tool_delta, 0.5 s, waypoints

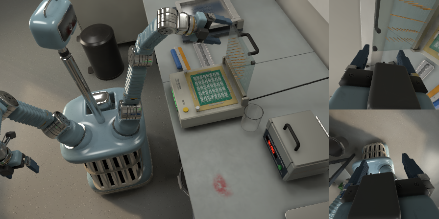R -635 902 382, 0 100 0, -98 0 -18, 94. L 152 650 798, 89 41 17, -41 91 -8, 77. Camera 1830, -8 81 57, 100 10 0

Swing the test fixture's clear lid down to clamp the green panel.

R500500500 L501491529501500500500
